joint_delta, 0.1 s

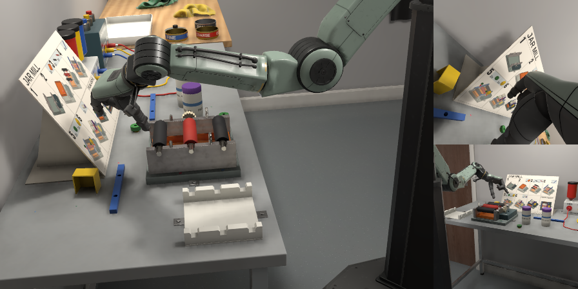R joints 33 35 71 -47 -79 27, 558 -513 140, -38 -31 -87, 35 -92 18, 75, tips 20 -8 148, 19 119 150, 8 53 89, -13 48 80. Torso joints 667. Base. Camera 1210 492 646, -62 -65 -45, -70 71 -5

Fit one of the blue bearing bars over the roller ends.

R471489509464518488484t500512500i500488500m500500501r500500500
